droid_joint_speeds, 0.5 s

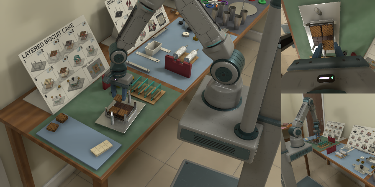R joints -1 34 17 120 -20 29 -56, 477 115 889, 0 1 -100, 100 -2 0, 39. Torso joints 555. Base. Camera -145 1244 1982, 32 -70 -64, -91 -42 1

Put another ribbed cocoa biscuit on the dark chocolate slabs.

[0.00, 0.01, -0.01, 0.00, -0.01, -0.01, 0.00, 0.69, 0.000, 0.000, 0.000, 0.000]
